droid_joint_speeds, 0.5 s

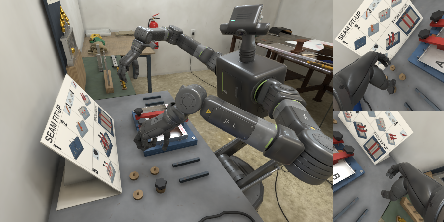R joints 137 56 -108 101 96 -63 24, 564 -243 973, 0 0 -100, 93 36 0, 47, tips 15 16 124, 24 77 125, 6 77 125, -10 40 66, -22 39 59. L joints 110 57 -81 103 83 -70 25, 568 227 926, 0 -1 -100, -92 40 0, 50, tips 15 -15 124, 24 -79 125, 6 -80 125, -10 -40 66, -21 -39 60. Torso joints 150. Base. Camera 677 658 1353, -28 -79 -55, -95 32 2

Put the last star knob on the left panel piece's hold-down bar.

[0.00, 0.00, 0.00, 0.00, 0.00, 0.00, 0.00, 0.52, 0.000, 0.000, 0.000, 0.000, 0.000, 0.000, 0.000, 0.000, 0.000, 0.000, 0.000, 0.000, 0.000, 0.000, 0.000, -0.09, 0.25, -0.17, 0.13, -0.40, 0.06, 0.55, 0.48, 0.000, 0.000, 0.000, 0.000, 0.000, 0.000, 0.000, 0.000, 0.000, 0.000, 0.000, 0.000, 0.000, 0.000, 0.000, -0.002, 0.000, 0.000, 0.000]
